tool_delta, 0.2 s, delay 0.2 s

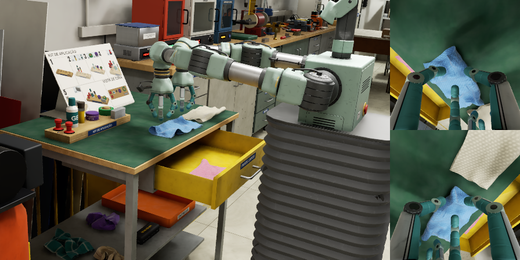R -21 509 1881, 4 100 -3, 87 -5 -48, 41, tips 0 -29 146, 25 14 147, -25 14 147. L -98 511 1741, 4 100 -2, -87 4 49, 42, tips 0 29 146, 25 -14 147, -25 -15 147. Base. Camera 1382, 2 31 95, 100 -6 0

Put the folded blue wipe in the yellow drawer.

R490504518500500500509t500496500i504503500m496503500 L501502518500500499508t500504501i503498500m496498500 B500500500
